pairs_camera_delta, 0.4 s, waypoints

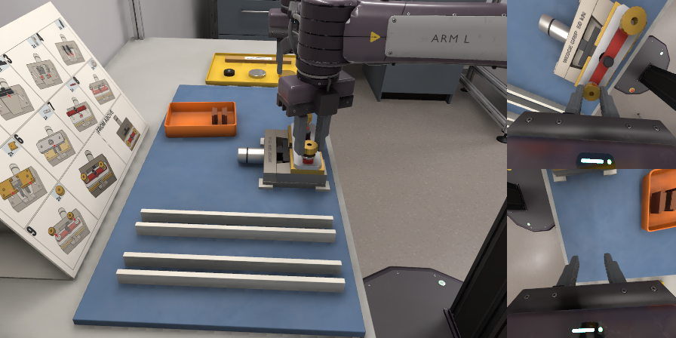R 85 -224 880, -2 81 59, -100 -4 3, 42. L 95 -41 671, -2 81 59, 94 -19 29, 27. Base. Camera 450, 2 -81 -59

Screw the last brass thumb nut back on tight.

R: position x=+0 y=+0 z=+0 | L: position x=-1 y=+0 z=+0 rotation rx=+0.0 ry=+0.2 rz=+0.1 grip=+11 | base forward=+0 left=+0 turn_left=+0.0
